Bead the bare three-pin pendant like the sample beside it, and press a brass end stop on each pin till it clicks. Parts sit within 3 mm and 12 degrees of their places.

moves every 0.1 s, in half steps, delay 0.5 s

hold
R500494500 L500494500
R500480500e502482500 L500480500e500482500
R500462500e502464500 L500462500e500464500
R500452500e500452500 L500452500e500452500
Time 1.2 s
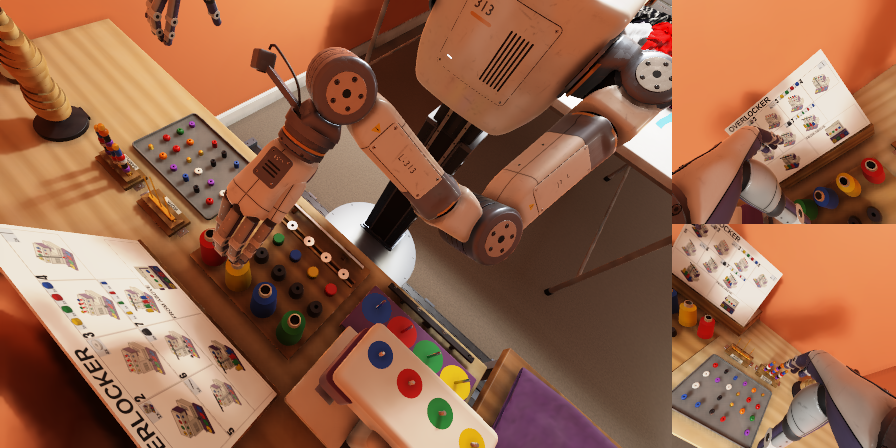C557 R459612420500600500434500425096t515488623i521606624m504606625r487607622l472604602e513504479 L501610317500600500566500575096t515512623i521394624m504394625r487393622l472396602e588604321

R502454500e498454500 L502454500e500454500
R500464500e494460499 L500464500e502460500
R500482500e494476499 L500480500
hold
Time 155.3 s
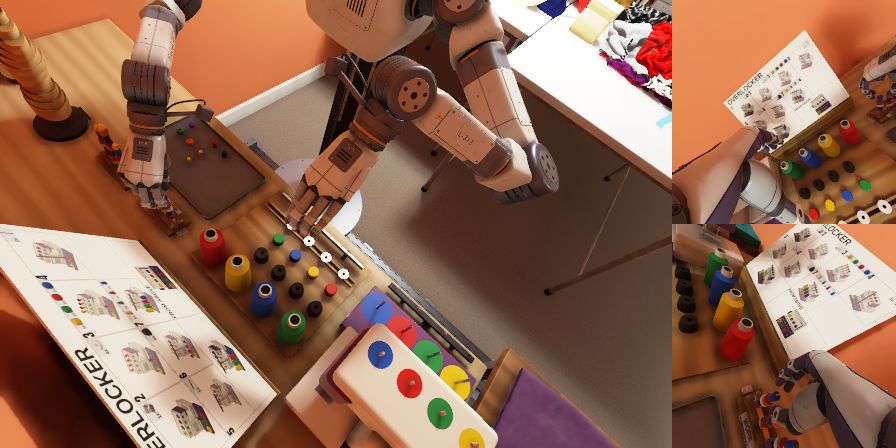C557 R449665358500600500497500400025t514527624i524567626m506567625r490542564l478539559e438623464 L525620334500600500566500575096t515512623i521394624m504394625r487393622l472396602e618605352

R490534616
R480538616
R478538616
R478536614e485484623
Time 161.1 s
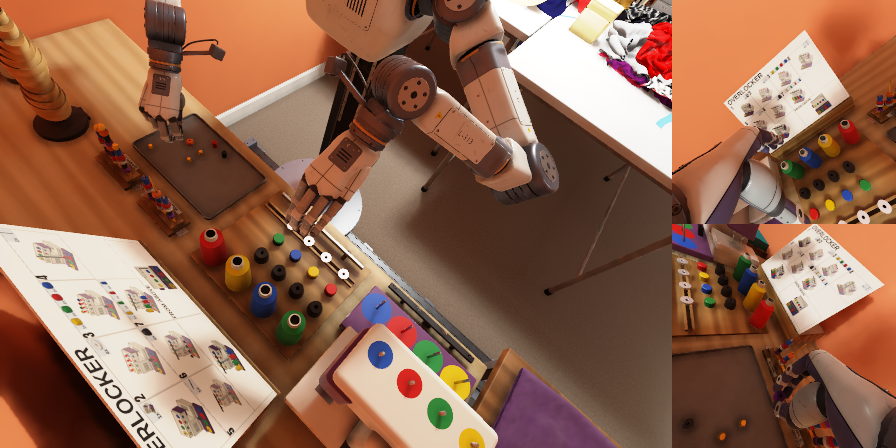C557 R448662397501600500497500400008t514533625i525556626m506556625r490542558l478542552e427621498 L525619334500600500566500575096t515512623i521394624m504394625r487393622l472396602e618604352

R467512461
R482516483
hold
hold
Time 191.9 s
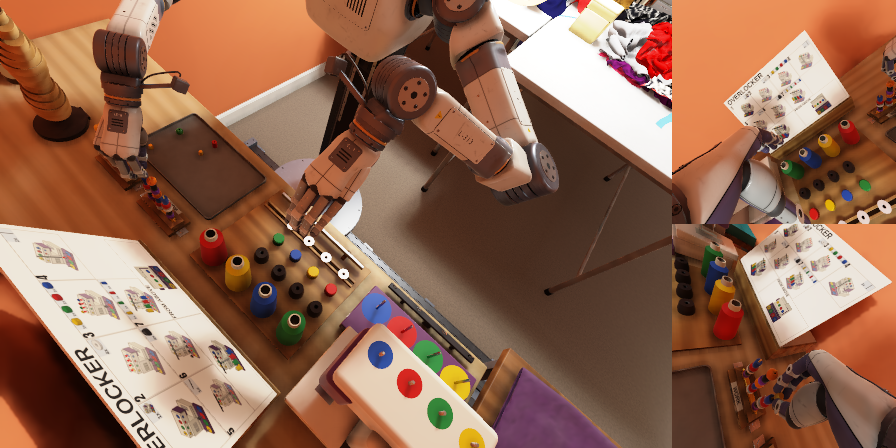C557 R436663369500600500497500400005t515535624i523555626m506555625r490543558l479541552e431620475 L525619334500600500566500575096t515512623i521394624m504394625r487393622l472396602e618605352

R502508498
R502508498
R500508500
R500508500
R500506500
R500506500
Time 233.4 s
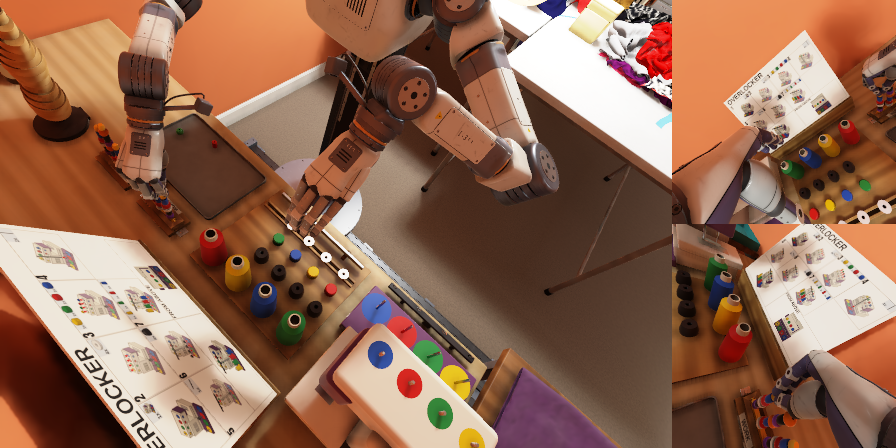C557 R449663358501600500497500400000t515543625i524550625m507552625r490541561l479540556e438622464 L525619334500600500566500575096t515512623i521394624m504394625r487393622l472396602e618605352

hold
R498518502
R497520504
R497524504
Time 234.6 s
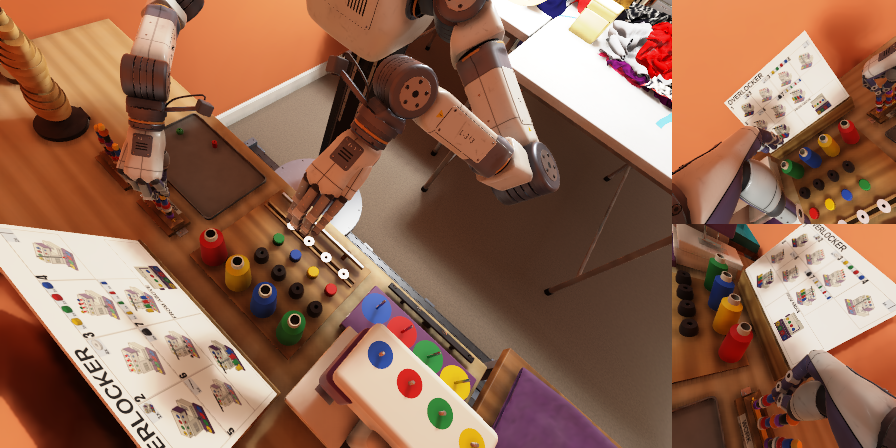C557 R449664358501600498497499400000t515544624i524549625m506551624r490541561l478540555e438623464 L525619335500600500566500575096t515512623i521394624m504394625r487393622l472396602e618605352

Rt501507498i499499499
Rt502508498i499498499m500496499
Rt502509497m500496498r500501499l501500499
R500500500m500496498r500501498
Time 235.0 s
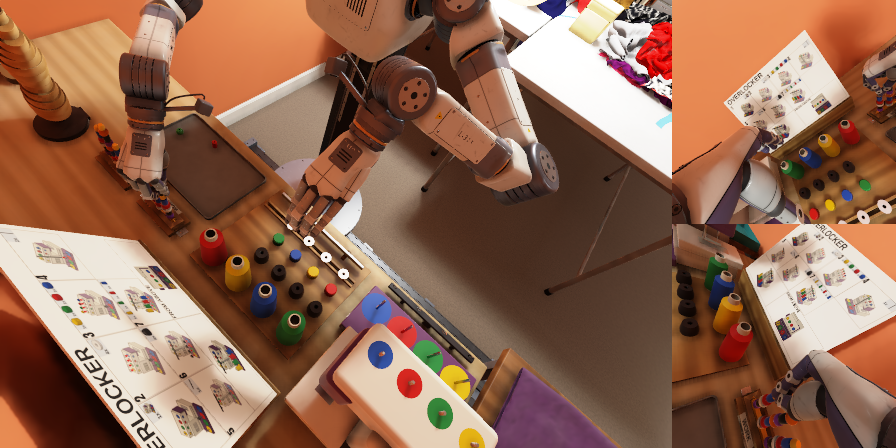C557 R449664358501600500497500400000t515544624i523548625m506552625r490541561l478540555e438623464 L525620334500600500566500575096t515512623i521394624m504394625r487393622l472396602e618605352

Rt502508497
Rt503510497l500500499
Rt502507498i499499499m500497499r499501498l500501498
Rt502502500i500501500m500499500r499500499l500501499
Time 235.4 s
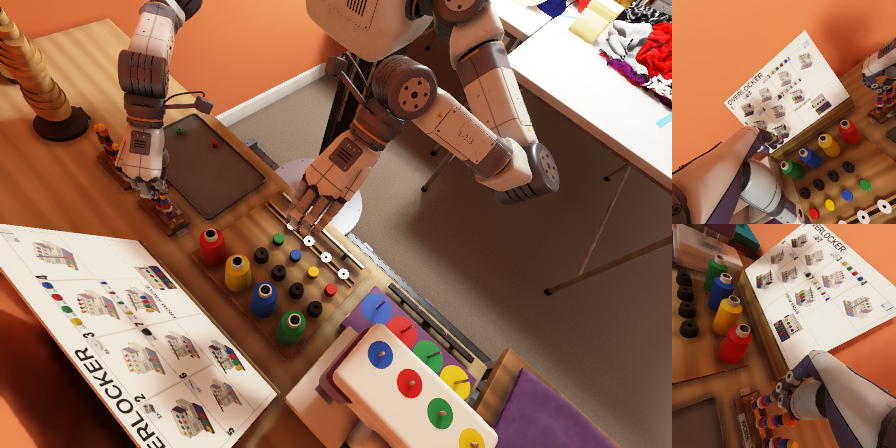C557 R449662358501600500497500400000t513544624i523548625m506552625r490541561l478540555e438622464 L525619334500600500566500575096t515512623i521394624m504394625r487393622l472396602e618605352

Rt501501499i501502500r500499501l500500501
Rm500499500r500499503l500499503
Rr500499504
Rl501499502
Rm500499499
hold
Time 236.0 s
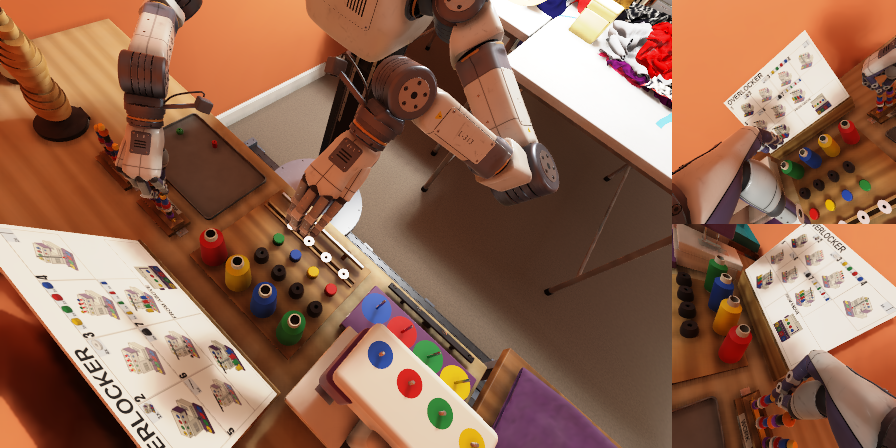C557 R449662358501600500497500400000t513544624i523548625m506552625r490542558l479541553e438622464 L525619334500600500566500575096t515512623i521394624m504394625r487393622l472396602e618605352

hold
Rt501503499
Rr500500499
hold
Rl500501499
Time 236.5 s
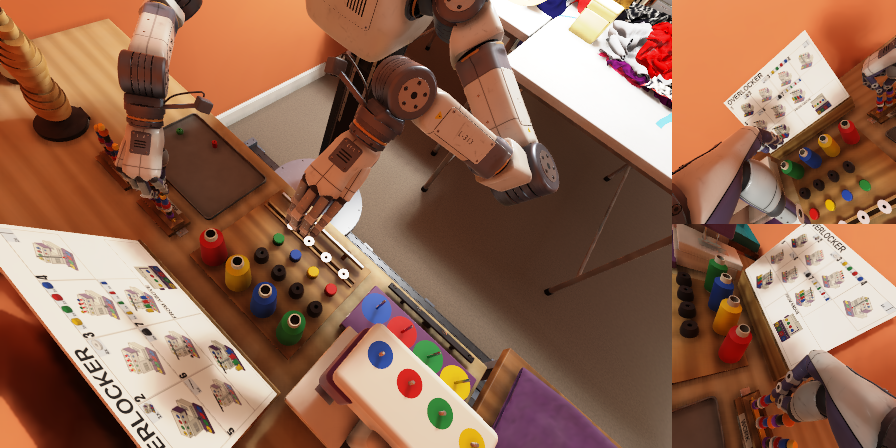C557 R449662358501600500497500400000t513543624i523548625m506552625r490541561l479540555e438622464 L525619334500600500566500575096t515512623i521394624m504394625r487393622l472396602e618605352

Rt500503499
Ri501502501
Rr500500499
Rt500502499i501503501
R500498500t500498499i502506501m500502500r500500501l501500501 L503494492
R500494500t500489501i502510501m500509501r500500502l500500502 L507488481
R500484500t499483501i501515500m500515501r500501503 L515472462
R500476500t500484501i501517500m500513500r500500502l500500502 L524460443
R500464502t500491500i500513500r500500502 L531446423
R497456504500504500500t501497500i499505499l500500501 L534442414
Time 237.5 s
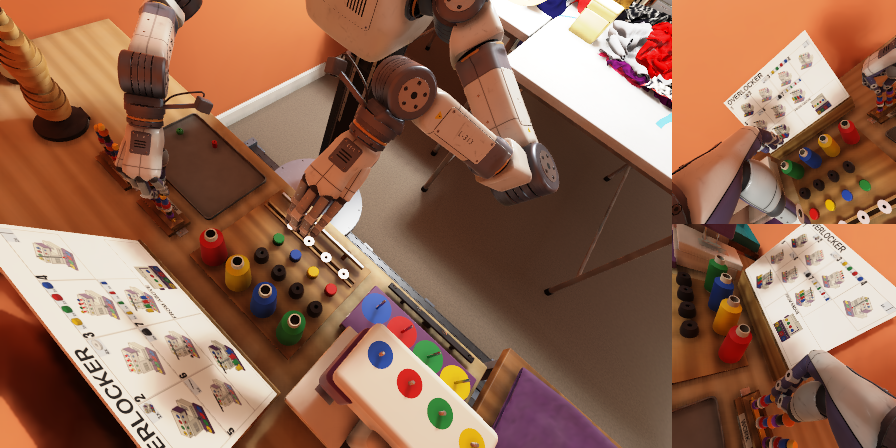C557 R449662358501600500497500400000t514543623i525550626m506552625r490541561l478540555e438622464 L525619334500600500566500575096t515512623i521394624m504394625r487393622l472396602e618605352

R494450511500516500500r500500502l500499501 L535442410
R489450521500530500500r500499501 L535446404
R483452532500538500500r500499501 L534454402
R478458541500542500500t501501500i499500500l501500501 L534462398
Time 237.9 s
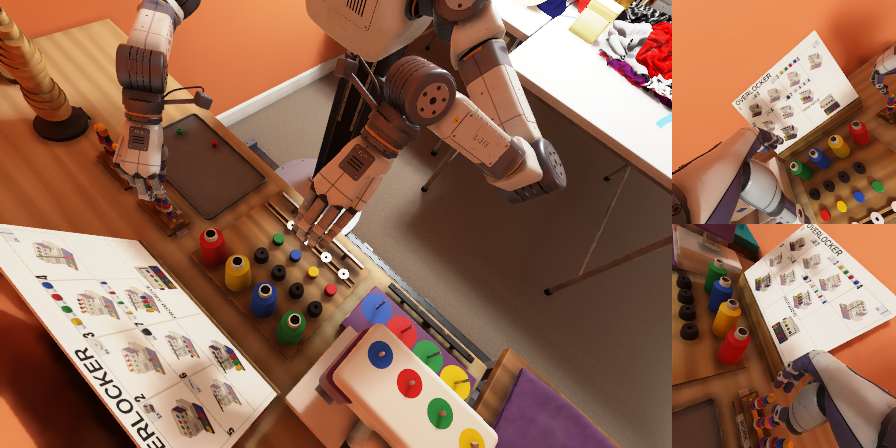C557 R449659358501600500497500400025t513527624i526566626m506567625r490541564l478540558e438621463 L528613326500600500566500575096t515512623i521394624m504394625r487393622l472396602e619602352

R475464547500542500500m500499500 L533472395
R475468549500542500500e485494524 L533480391
R475468549502542500500 L531486391
R475468549502542500500 L531492389
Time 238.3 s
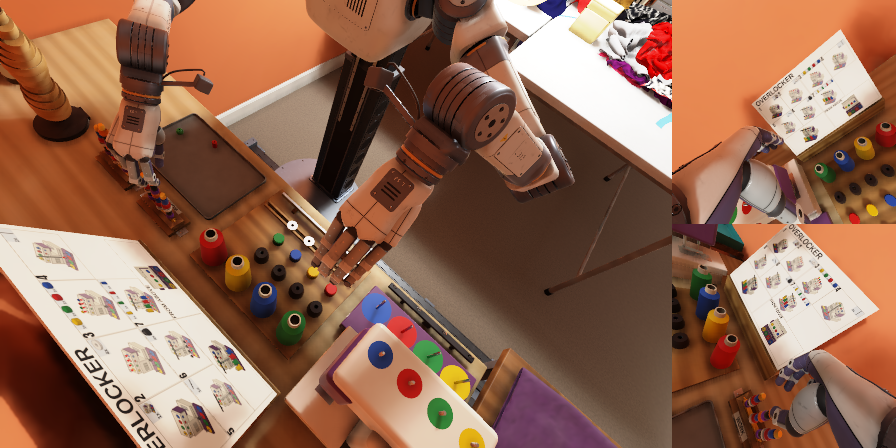C557 R448649361501600500484500401028t514525624i525568626m506568625r490540566l478539559e436619464 L535602307500600501566499575096t515512623i521394624m504394625r487393622l472396602e618597350

R475468549502542500500 L529494389
R477468547502542500500 L529496389
R477468547500542500500 L527496395
R475468547500542500500 L525496405
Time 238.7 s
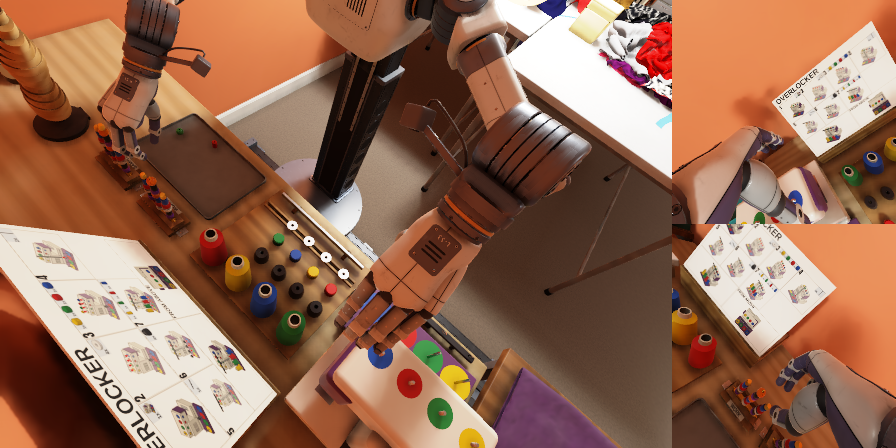C557 R444643369501600499459499409027t515526624i524568626m506567625r490540566l479539560e433619469 L541597289500600501567499575096t515512623i521394624m504394625r487393622l472396602e612594347

R476470545502540500500 L520496428
R480472542502536500500 L513496451
R485478534502528500500 L506500475
R488482527500522500500
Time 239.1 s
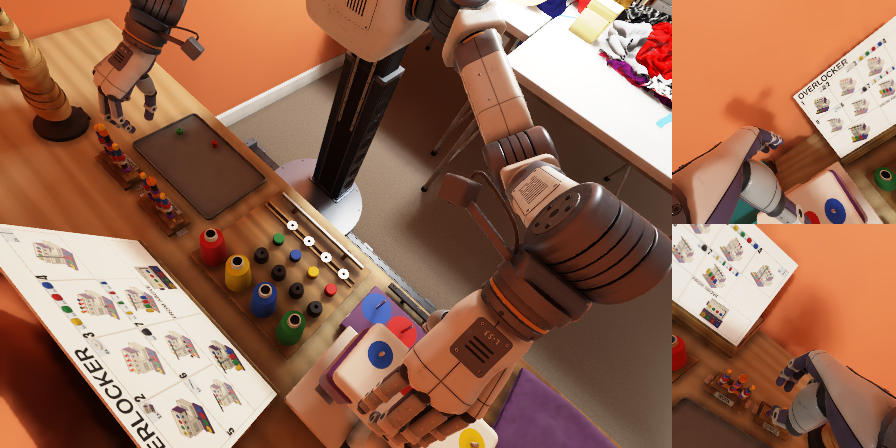C557 R439636379500600500435500424027t515526624i524568626m506567625r490540566l479539560e431618472 L547596267500600501567499575096t515512623i521394624m504394625r487393622l472396602e601588343

R491488519500516500500
R494492511502510500500
R495496505
R498498502500502500500
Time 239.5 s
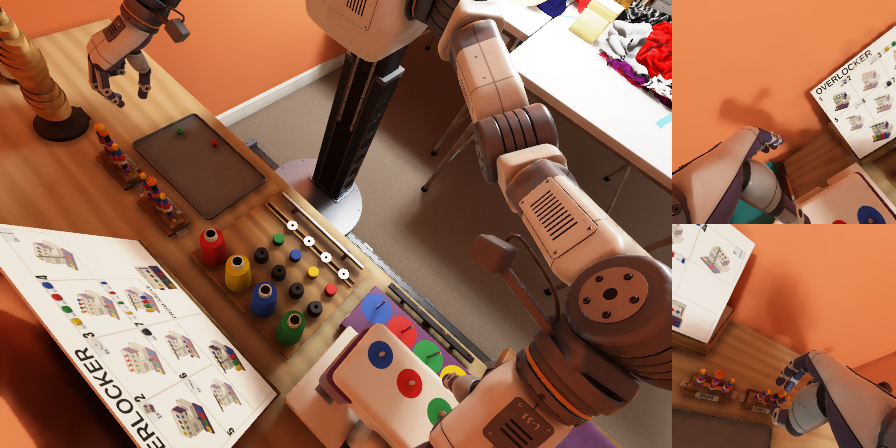C557 R434630389500600499415500447027t515526624i524568626m506567625r490540566l479539560e430617474 L551595252500600501567500575096t515512623i521394624m504394625r487393622l472396602e589577340

hold
hold
R499508510 L511502510
R496516526e492504529 L521506521500498500500
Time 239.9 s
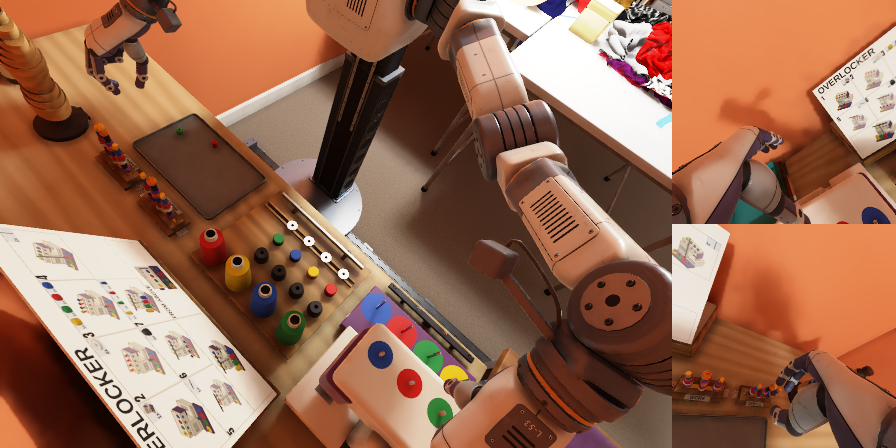C557 R432627392500600500410500456027t515526624i524568626m506567625r490540566l479539560e429616474 L551595251500600500566500575096t515512623i521394624m504394625r487393622l472396602e588576340

R491530551e488512559 L545514540500496500500
R488542573e488518585 L561520559500496500500
R486554591e491520608 L577526575500494500500
R484558599 L582526582502494500500
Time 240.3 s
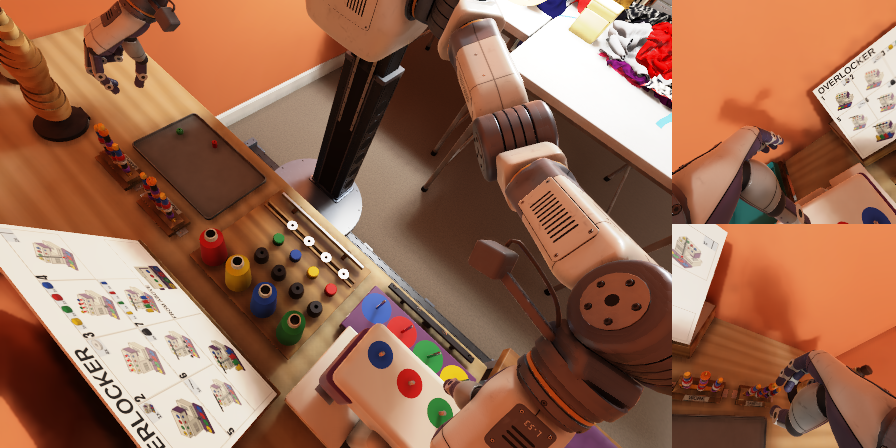C557 R432627392500600499410500456027t515526624i524568626m506567625r490540566l479539560e429616474 L551595251500600500566500575096t515512623i521394624m504394625r487393622l472396602e588576340

R482562602 L585528584502494500500e645510564
R482562601 L586528582502494502500
R483558597 L580526580500494500500e649424591
R486554591 L572522577500496500500e630368599
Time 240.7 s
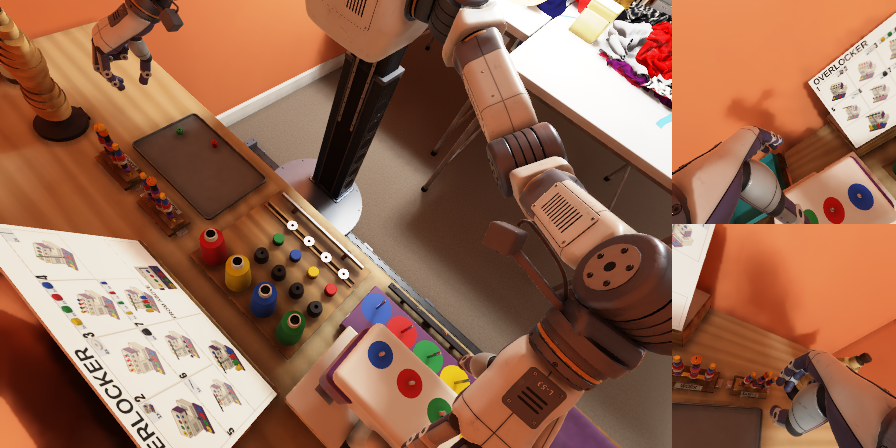C557 R430634403500600499410500456027t515526624i524568626m506567625r490540566l479539560e427618484 L560598259500600500565500576096t515512623i521394624m504394625r487393622l472396602e602586343

R484552591 L570524576502496500500e601334605
R483556595 L574530579502494502500
R486558601 L580538580502492502500
R494554604 L582544582502492502500
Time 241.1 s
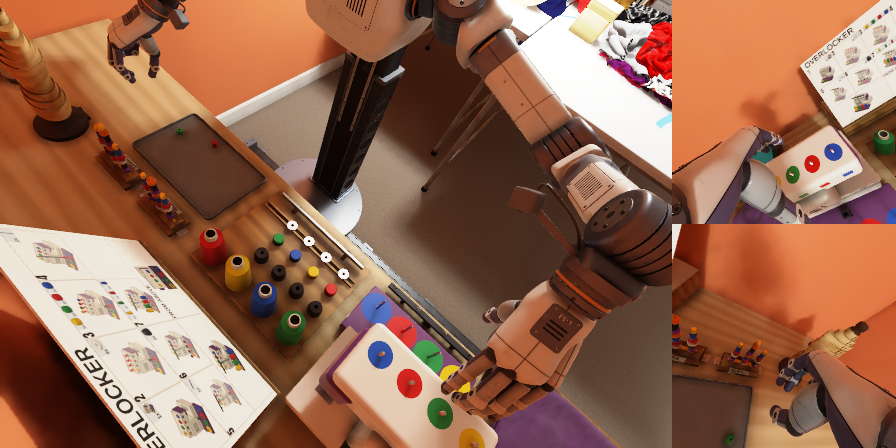C557 R427646423500600499410500456027t515526624i524568626m506567625r490540566l479539560e427620509 L576604275500600500561500579096t515512623i521394624m504394625r487393622l472396602e629589354

R503548607 L578550581502492502500
R511544609 L574554581502492500500
R521538610 L566560582500494500500
R529534611 L562564581500494500500
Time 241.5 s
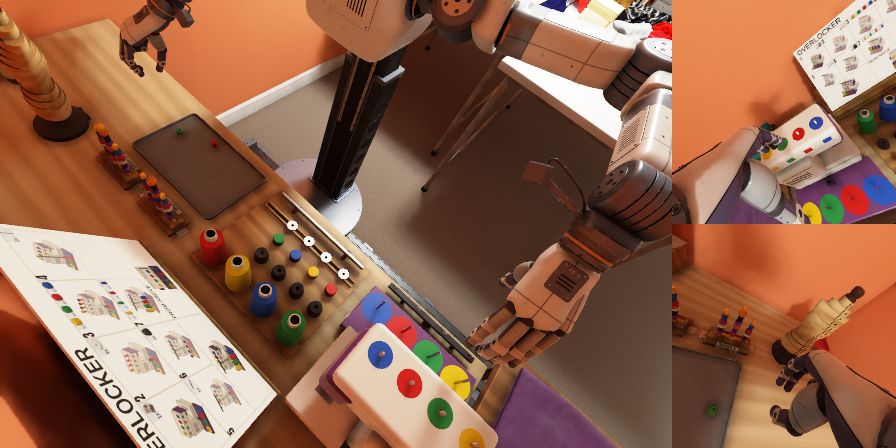C557 R424657441500600499410500456027t515526624i524568626m506567625r490540566l479539560e430613532 L590609291501600500559500581096t515512623i521394624m504394625r487393622l472396602e651561374

R535528610 L560568581500494500500
R542524609 L558570579502494500500
R546526605 L554574576502494498500
R547536601 L550578574502494498500
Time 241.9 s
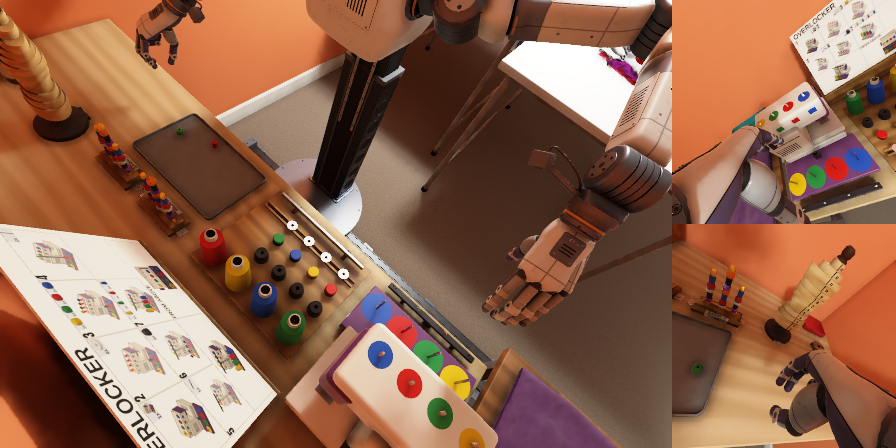C557 R425666463500600499410500456027t515526624i524568626m506567625r490540566l479539560e433593550 L606619307500600500554500584096t515512623i521394624m504394625r487393622l472396602e657547393

R544554591 L545584573500494498500
R540574578 L537590568500494500500
R532594559 L526600560500494500500
R523606539 L513606552500494500500e467482403
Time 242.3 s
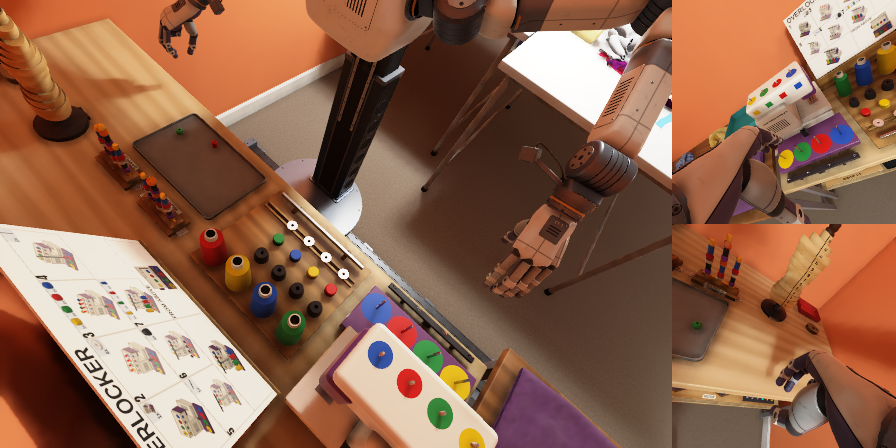C557 R433672484500600499410500456027t515526624i524568626m506567625r490540566l479539560e434570554 L617633323499600500551501586096t515512623i521394624m504394625r487393622l472396602e660544406

R515614520 L502612545502494500500e457498371
R511616506502500500500 L495614534502494498500e468538381
R510618499 L490616527500494500500e481572401
R508618497 L487616524498494500500e487592417
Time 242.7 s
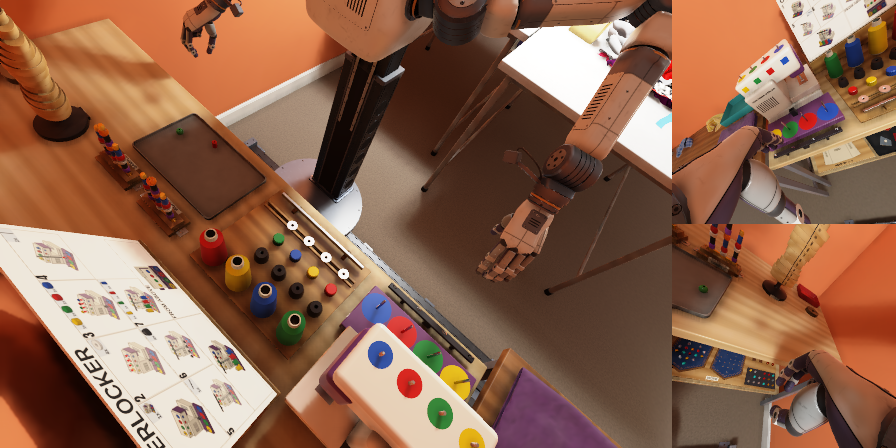C557 R441681500500600499410500456027t515526624i524568626m506567625r490540566l479539560e434568554 L625647335500600500547500588096t515512623i521394624m504394625r487393622l472396602e662544411

R508618497 L483616524500494500500e485604429
R506618497 L479616521500494498500
R506618497e538598475 L477616519500494498500
R506616499e541592469 L477616521500494498500
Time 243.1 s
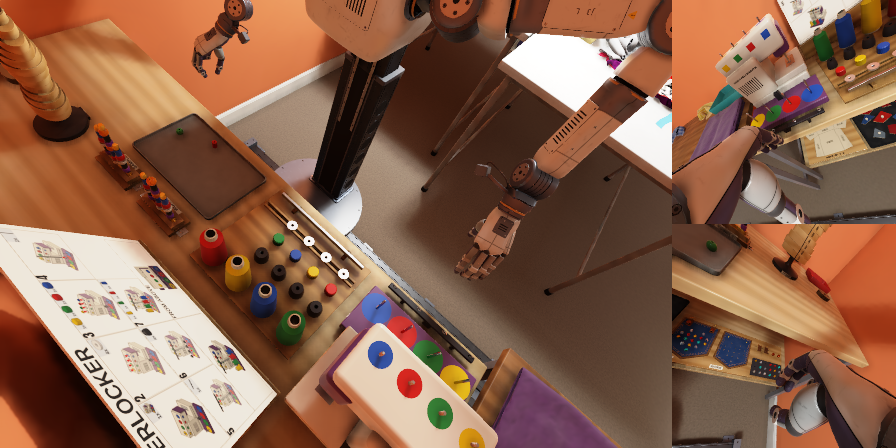C557 R445706505500600500410500456027t515526624i524568626m506567625r490540566l479539560e438589557 L626672345500600501543499590096t515512623i521394624m504394625r487393622l472396602e655545391

R506614497e543590466 L477618521500494500500
R508606499e547584466 L479618521500494500500
R504584499e539566467 L481616522500494500500
R502558500 L479614521498494500500
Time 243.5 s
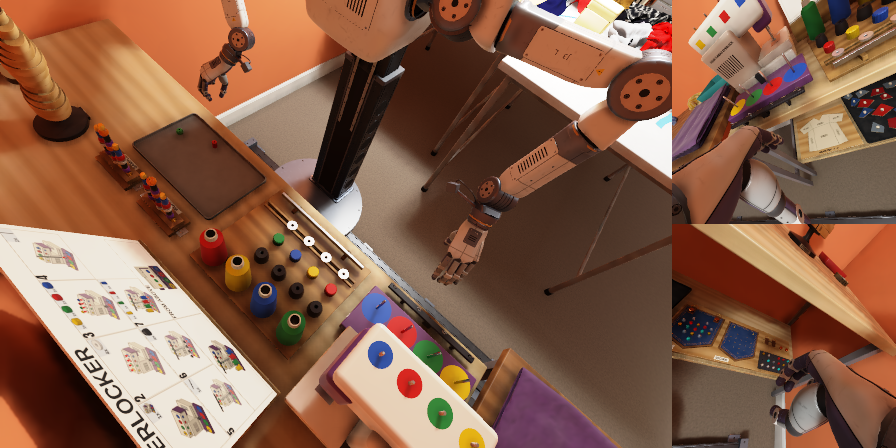C557 R446730505500600500410500456027t515526624i524568626m506567625r490540566l479539560e445610555 L622695350500600500539500592096t515512623i521394624m504394625r487393622l472396602e652565376

R500532500 L479616523498492500500
L479616523500492498500
R500502500 L479612521500494498500
L479604519500494498500e444600525
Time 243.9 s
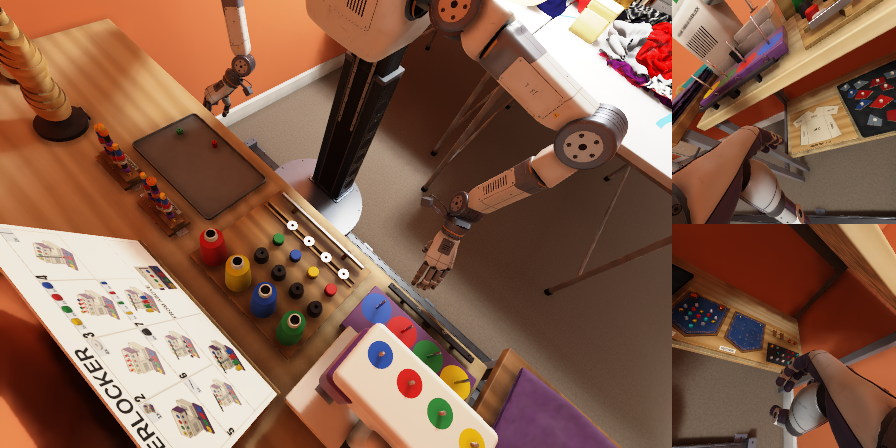C557 R447750505500600500410500456027t515526624i524568626m506567625r490540566l479539560e453628549 L619715353500600501536500593096t515512623i521394624m504394625r487393622l472396602e645588367

L484582516e452580526
L488556511e465554519
L497530506500498500500
L500514502
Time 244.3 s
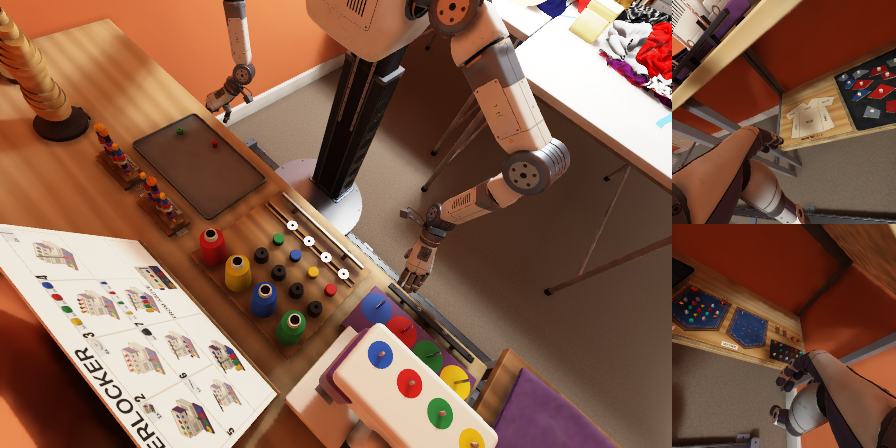C557 R448758504500600500410500456027t515526624i524568626m506567625r490540566l479539560e457634545 L614741358500600500531500595096t515512623i521394624m504394625r487393622l472396602e635611367

hold
hold
hold
R500502500 L500500500
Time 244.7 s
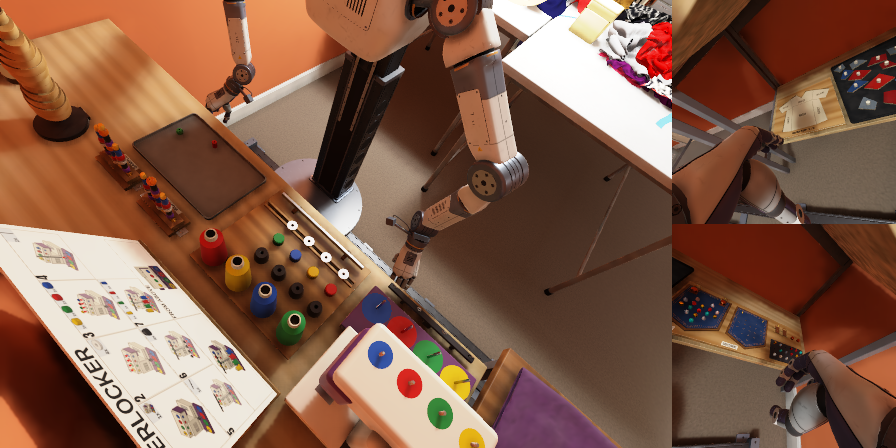C557 R448758504500600500410500456027t515526624i524568626m506567625r490540566l479539560e457634545 L612755361500600500529500596096t515512623i521394624m504394625r487393622l472396602e626628372

R500508500e500508500 L500506500e500508500
R500516500e500516500 L500516500e500516500
R500524500e498524500 L500524500e500526500
R500530500e498532500 L500532500e500532500
R500538500e500540500 L500540500e500540500
R500546500e502546500 L500546500e500548502
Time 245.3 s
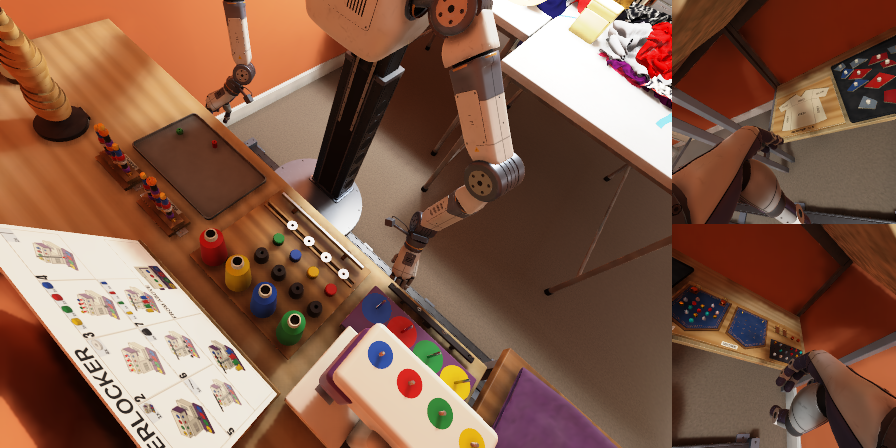C557 R448758505500600500410500456027t515526624i524568626m506567625r490540566l479539560e457634545 L611757361500600500528500596096t515512623i521394624m504394625r487393622l472396602e625629373

R500554500e505552497 L500552500e497552504
R500556500e505554495 L500554500e495554505
R500548500e502548498 L500548500e498548502
R500546500e502546500 L500546500e498546502
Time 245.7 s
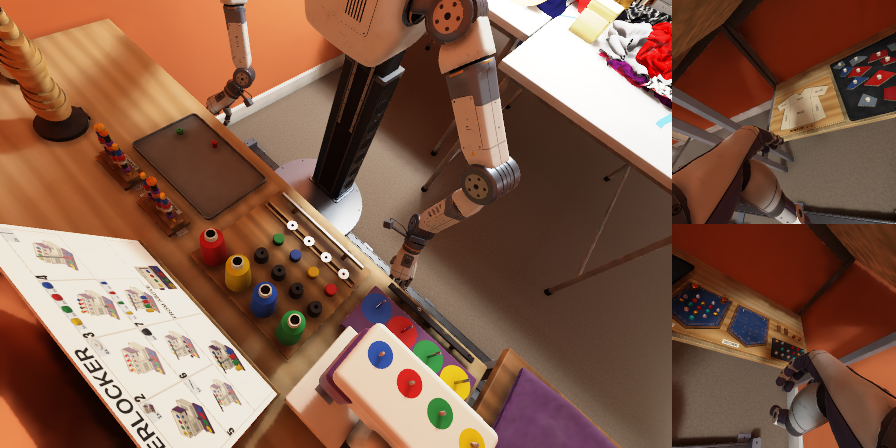C557 R448762505500600500410500456027t515526624i524568626m506567625r490540566l479539560e457639545 L611762361500600500528500596096t515512623i521394624m504394625r487393622l472396602e625634373

R500542500e500544502 L500542500e500544500
R500544500e500544500 L500544500e500544500
R500544500e498544500 L500544500e500546500
R500544500e498544500 L498544500e500546500
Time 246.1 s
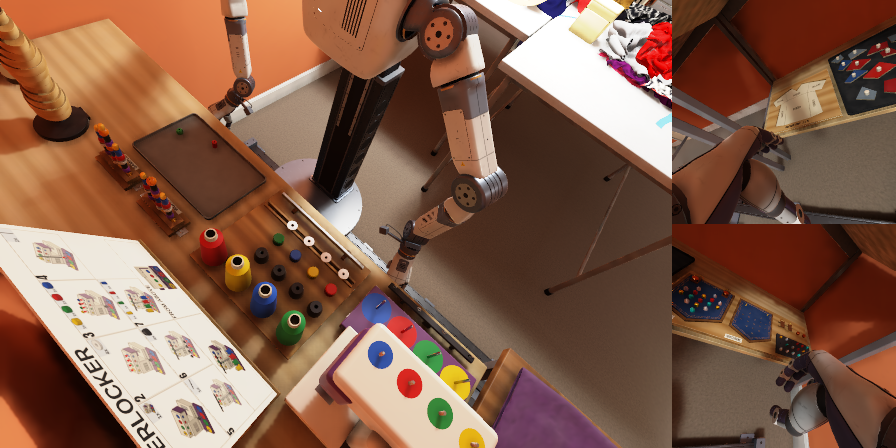C557 R448772505500600500410500456027t515526624i524568626m506567625r490540566l479539560e458649545 L611772361500600500528500596096t515512623i521394624m504394625r487393622l472396602e624644373

R500544500e500546500 L500546500e500546500
R500544500e500544500 L500544500e502544500
R500544500e500544500 L500544500e502544500
R500542500e500542502 L500540500e502542498
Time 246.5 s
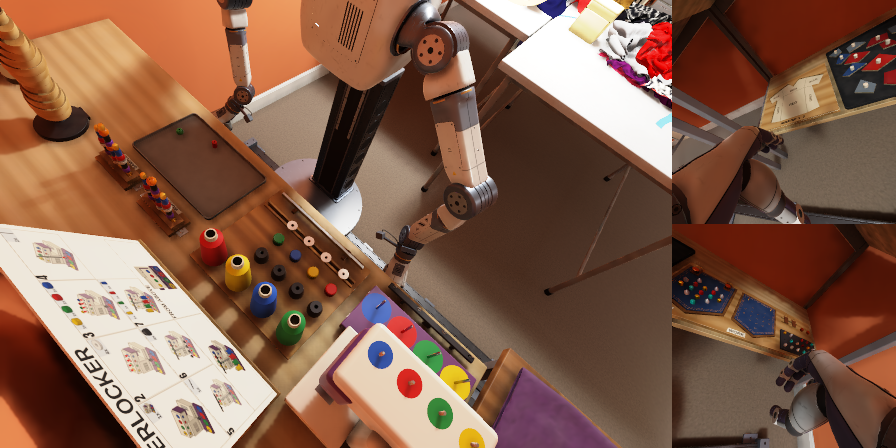C557 R448781504500600500410500456027t515526624i524568626m506567625r490540566l479539560e458657545 L611780361500600500528500596096t515512623i521394624m504394625r487393622l472396602e624652373

R500544500e500546500 L500546500e498546500
R500546500e500546500 L500546500e498546500
R500544500e500544500 L500544500e500546500
R500542500e500544500 L500542500e502542500
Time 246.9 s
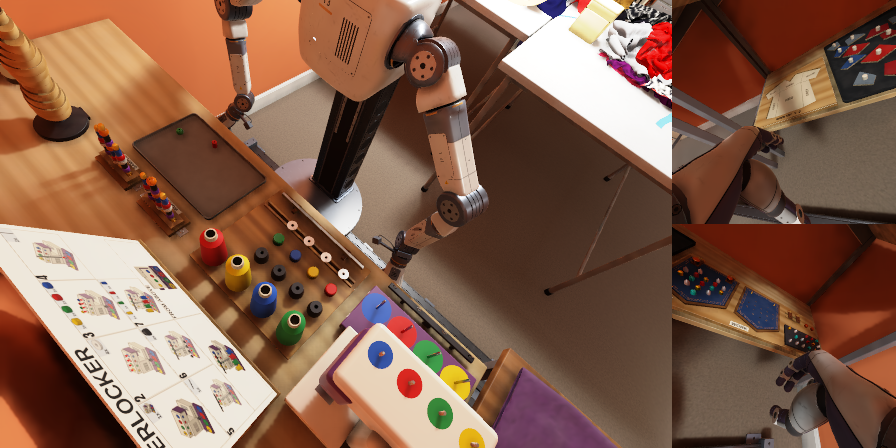C557 R448790505500600500410500456027t515526624i524568626m506567625r490540566l479539560e458666544 L611790361500600500528500596096t515512623i521394624m504394625r487393622l472396602e624662374

R500542500e500542500 L500542500e500542500
R500542500e500542500 L500542500e500544500
R500542500e500542500 L500542500e500542500
R500542500e500542500 L500542500e500542500
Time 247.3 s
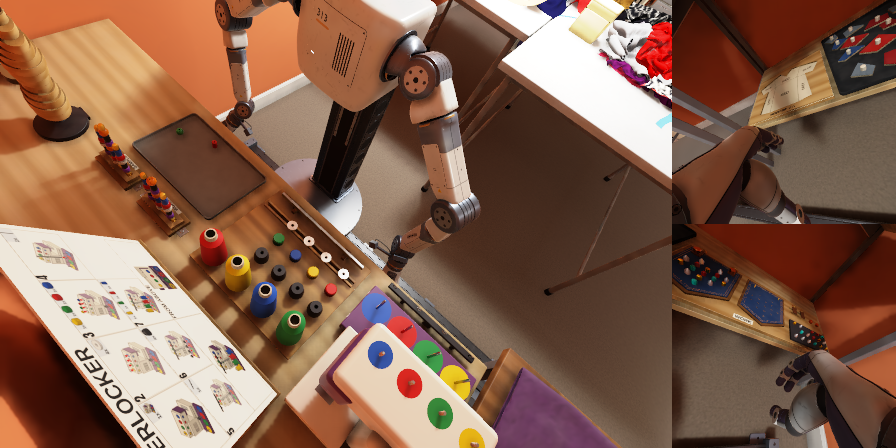C557 R448798505500600500410500456027t515526624i524568626m506567625r490540566l479539560e458675544 L611797361500600500528500596096t515512623i521394624m504394625r487393622l472396602e624670373

R500542500e500542500 L500540500e500542500
R500544500e500544500 L500542500e500544500
R500546500e500546500 L500546500e500546500
R500546500e500546500 L500548500e500548500
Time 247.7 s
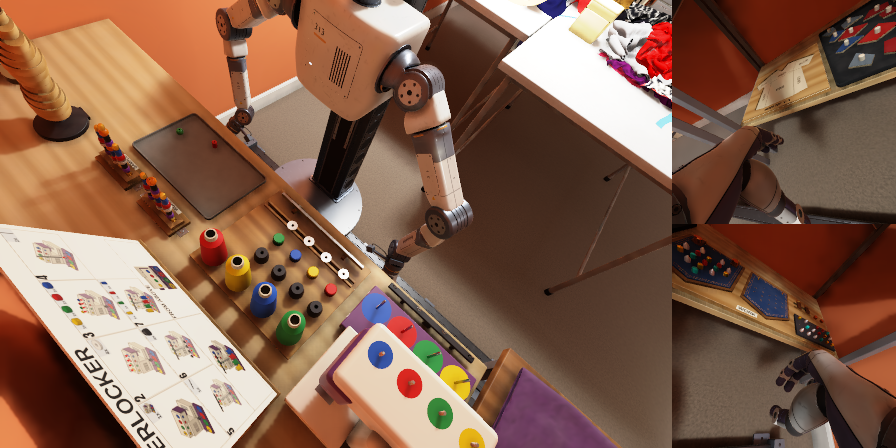C557 R448807505500600500410500456027t515526624i524568626m506567625r490540566l479539560e458684545 L611807361500600500528500596096t515512623i521394624m504394625r487393622l472396602e624679373

R500544500e500544500 L500546500e500546500
R500542500e500544500 L500542500e500544500
R500542500e500542500 L500540500e500542500
R500542500e500542500 L500542500e500542500
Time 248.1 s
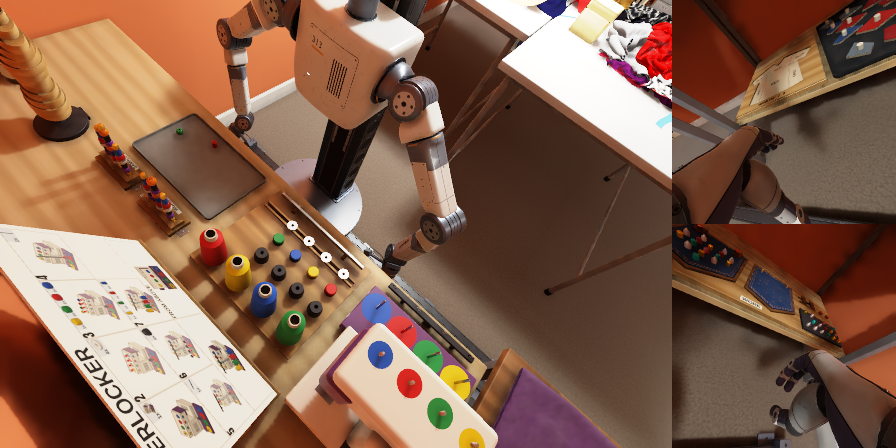C557 R448816505500600500410500456027t515526624i524568626m506567625r490540566l479539560e458692544 L611815361500600500528500596096t515512623i521394624m504394625r487393622l472396602e624687373

R500542500e500544500 L500542500e500544500
R500542500e500544500 L500544500e500544500
R500544500e500544500 L500542500e500544500
R500542500e498544500 L500542500e500544500
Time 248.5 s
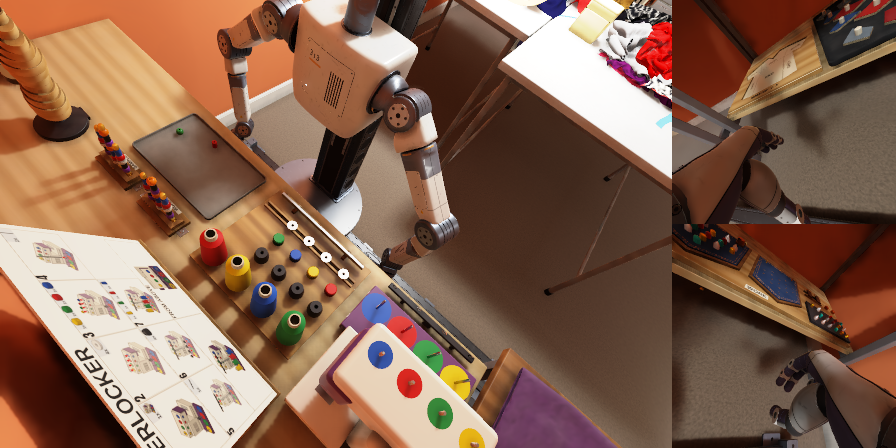C557 R448825505500600500410500456027t515526624i524568626m506567625r490540566l479539560e458701545 L611824361500600501528500596096t515512623i521394624m504394625r487393622l472396602e624696373

R500538500e498540502 L500538500e502540498
R500532500e493534505 L500532500e505534495
R500524500e493528505 L500524500e505526495
R500516500e495518503 L500516500e505516497
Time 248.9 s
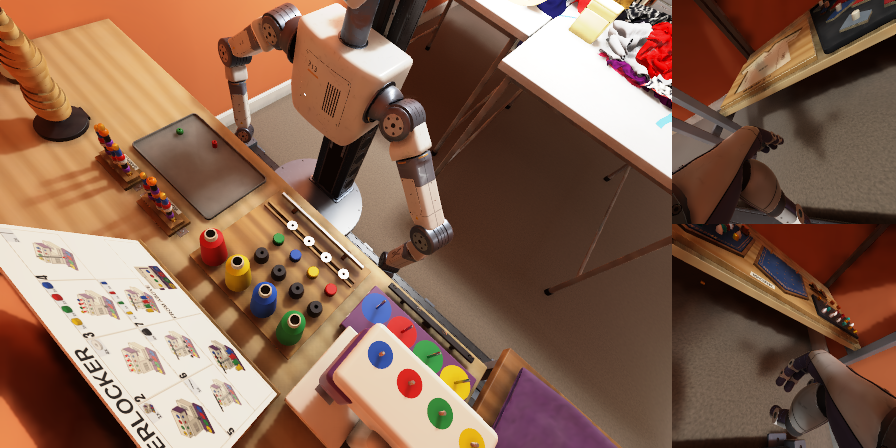C557 R448833504500600500410500456027t515526624i524568626m506567625r490540566l479539560e458709545 L611833361500600500528500596096t515512623i521394624m504394625r487393622l472396602e624704373

hold
hold
hold
hold
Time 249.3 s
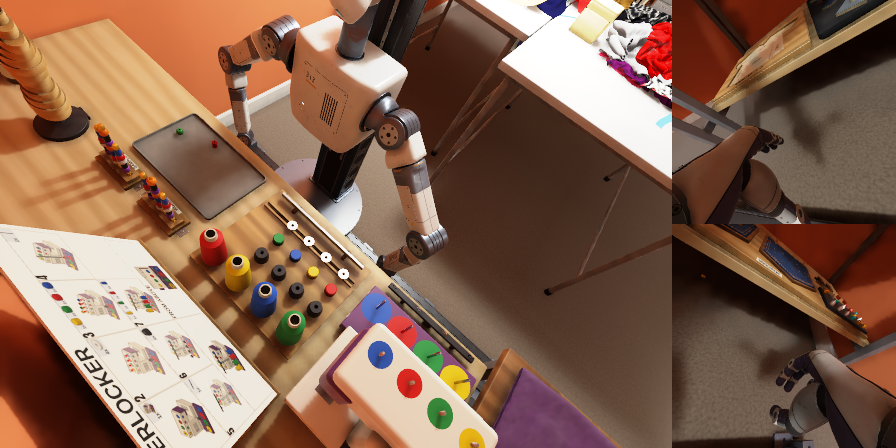C557 R448841504500600500410500456027t515526624i524568626m506567625r490540566l479539560e457717545 L611840361500600500528500596096t515512623i521394624m504394625r487393622l472396602e625712373

hold
Rt500496501i500505501m500497498
Rt500485502i498518502m499484486
Rt500472501i495529500m499479470
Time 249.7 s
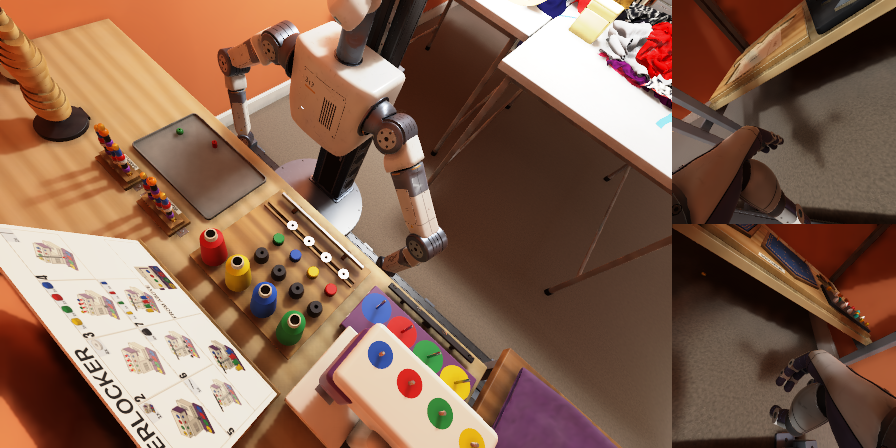C557 R448843504500600500410500456027t515526624i524568626m506567625r490540566l479539560e457719545 L611842361500600500528500596096t515512623i521394624m504394625r487393622l472396602e625714372

Rt500468498i495530497m501482459
Rt501477496i494519496m501493467
Rm501498484
Rt500496499m500499494
Rm500500497
hold
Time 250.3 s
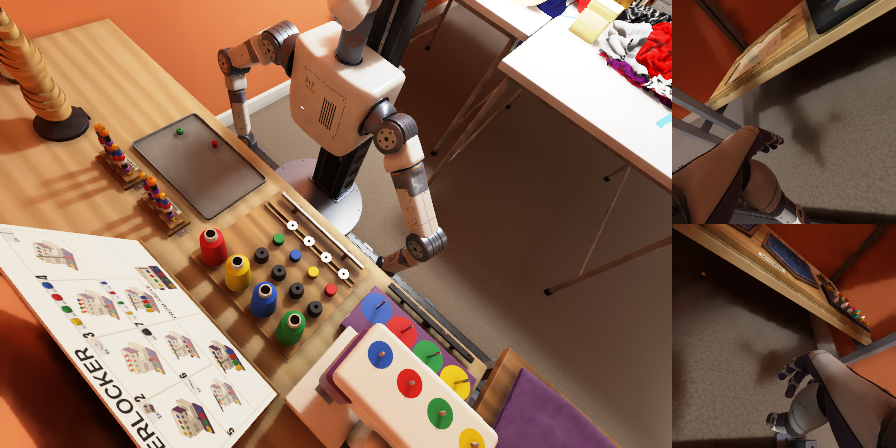C557 R448843504500600500410500456043t515511626i522586628m505551609r490540566l479539560e457719545 L611842361500600500528500596096t515512623i521394624m504394625r487393622l472396602e625714372

hold
hold
hold
R500496498500498502500t500509501i499485501 L502494498498504502500
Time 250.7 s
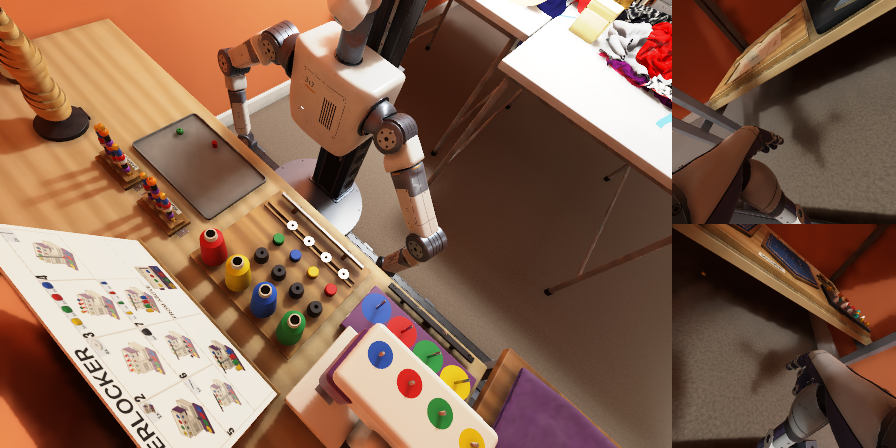C557 R448843504500600500410500456070t516489623i516605624m506543577r490540566l479539560e457719545 L611842361500600500528500596096t515512623i521394624m504394625r487393622l472396602e625714372

R501490496501494504500t500512502i499482498 L502484498498506502500
R499478494503490506500t500514500i500485494 L507468495495512503500
R499468490505486509500t500511495i501487483 L507454491495520507500
R500454484506480513500t500511489i501489486 L514436488492528511500
R503446478510474517500t501512484i501490491 L514426486492532513500
R501436476509470521500t501511487i500497498 L516418484490534515500
